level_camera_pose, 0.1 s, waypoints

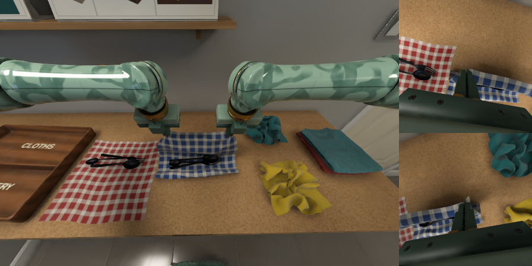R 100 315 311, -1 95 32, 100 1 -1, 2. L -111 315 312, -1 95 32, 100 1 0, 2. Base. Head 0 46. Camera 1267, 0 72 70, 100 0 0
R525579328499595532600501499002 L472579328499595532600501500002 B500500500 E500500

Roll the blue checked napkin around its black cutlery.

R525587336499594534600501500003 L472587336500594534600500500003 E501497
